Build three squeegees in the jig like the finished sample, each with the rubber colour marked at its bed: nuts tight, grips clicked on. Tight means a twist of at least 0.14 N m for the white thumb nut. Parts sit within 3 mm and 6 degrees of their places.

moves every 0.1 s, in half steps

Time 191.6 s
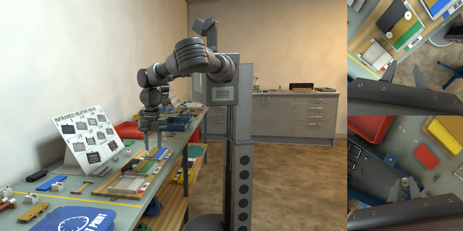C511 R477594751500600501438499579021e533504758 L480584488500600501591500541044e520492449

R480502364498458499500 L517500435498478499500
R480502364498458499500 L511500459498486499500
R481502367498460499500 L505500480
R482502365498460499500
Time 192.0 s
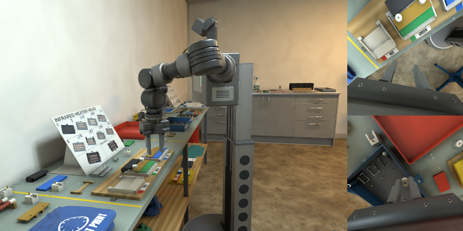C511 R473594723500600501418500557021e519506756 L482584478500600500586500551044e529494446

R482500365498458499500
R482500365498458499500e378512454
R480500364498460499500e369494440 Le496494503
R479498366500460500500e359474420
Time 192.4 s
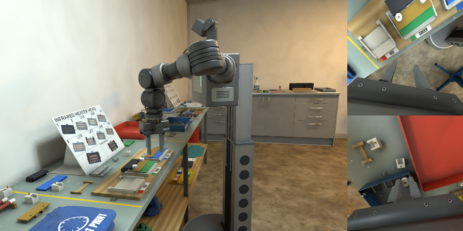C511 R469594696500600500405500531021e495509747 L482584478500600500586500551044e529494446

R482498365500458500500e357460399 Le496492503
R483498368500460500500e365452383
R482498370500460500500e380460375
R481498367498458499500e397478367
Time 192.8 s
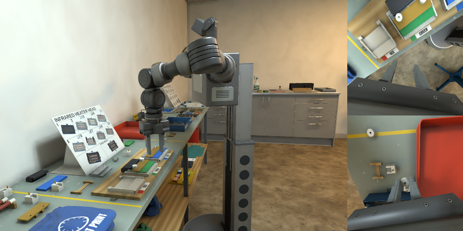C511 R465594669500600501400500502021e466500723 L482584478500600500586500551044e528493446

R481500367498458499500e414490364
R481500367498460499500
R483498368500460500500
R484498366499460502500 L500500500
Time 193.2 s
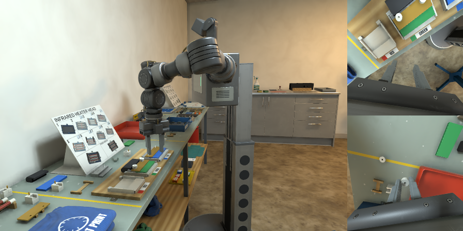C511 R461594641500600501404501473021e451499694 L482584478500600500586500551044e528493446

R483500368497460501500
R481500367498460499500
R480500369500458500500e487498372
R480498369499458502500e498490369
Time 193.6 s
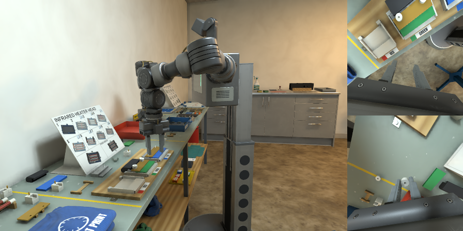C511 R457594614500600501415501447021e445500667 L482584478500600500586500551044e528493446

R481498367499460502500
R483498368497460501500
R485502382498464499500
R484498397499468502500
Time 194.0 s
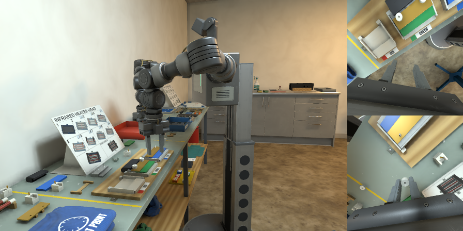C511 R453594587501600500434501425021e448499642 L482585478500600500586500551044e528493446

R487498425499476502500
R493500450499484502500
R497500479
R499500493
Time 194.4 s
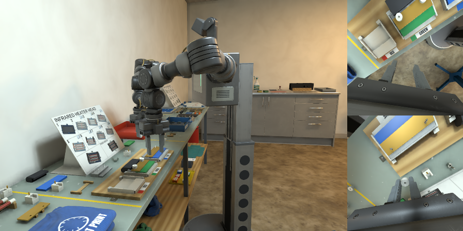C511 R452594576500600500444500417021e451499631 L482585478500600500586500551044e528493446

hold
hold
hold
hold
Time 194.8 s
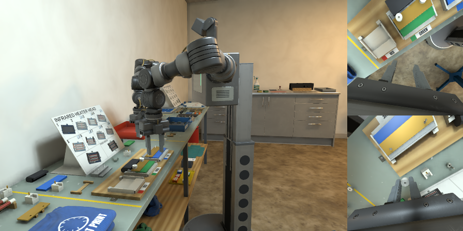C511 R451594576500600500444500417021e451499631 L482584478500600500586500551044e528493446

hold
R503500504
hold
hold
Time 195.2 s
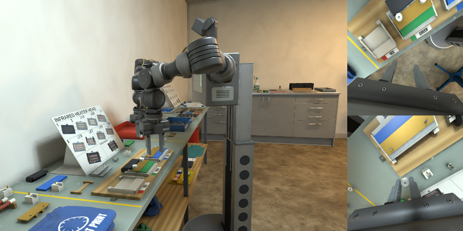C511 R452594576500600500444500417021e451499631 L482584478500600500586500551044e528493446

hold
B500500501
B500500510
B500500526
R502500496 L503500499 B500500543
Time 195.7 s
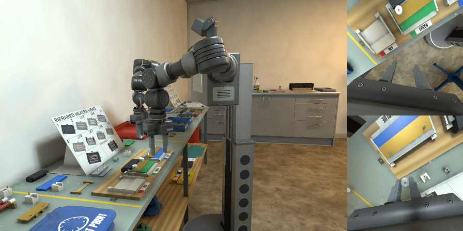C511 R453594571500600500448500415021e450499627 L488584474501600500584500555044e533493445

R503498495500498500500 L504500495 B500500555
R504498495 B500500563
L504500497500498500500 B500500565
B500500560
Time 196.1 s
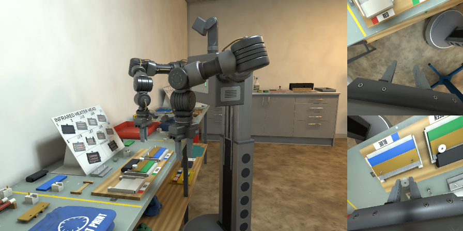C511 R461594549500600500465500406021e448499606 L514585461500600500571500570044e562493441

B500500550
L498498504 B500500535
B500500518
L496500503
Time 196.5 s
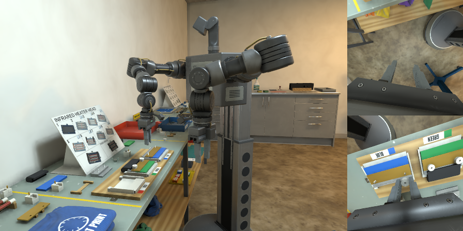C511 R467594540500600500474500403021e448499592 L527585457500600500565500576044e580493442

R496500505 L494500504500502500500
hold
hold
R503500499
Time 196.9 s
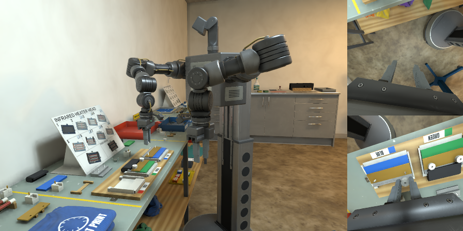C511 R466594540500600500474500404021e448499593 L526585457500600500565500576044e580493442

hold
hold
hold
R499522502
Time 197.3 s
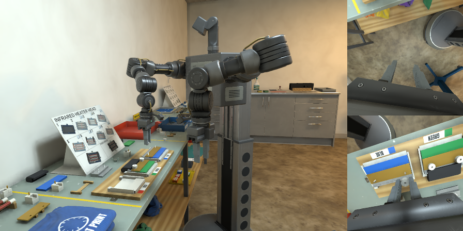C511 R466594540500600500474500404021e448499592 L526585457500600500566500576044e580493442

R502544501
R502546501
R500534500
R500518500500502500500
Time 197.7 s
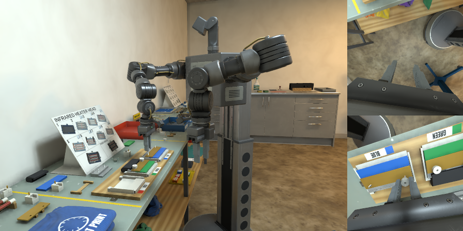C511 R466603540500600500474500404021e448505592 L526585457500600500566500576044e580493442

hold
hold
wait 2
R500502500
R501504498
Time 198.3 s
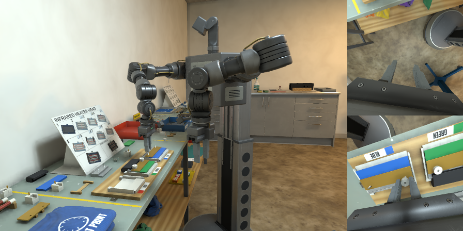C511 R466603540500600500473500404021e448506591 L526585457500600500566500576044e580493442

hold
hold
R500502500
R500506500
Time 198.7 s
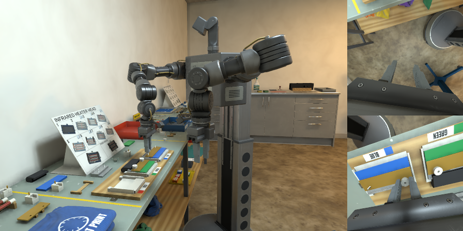C511 R466604540500600500473500404021e449506591 L526585457500600500566500576044e580493442

R500510500
R500510500
R500510500
R500510500
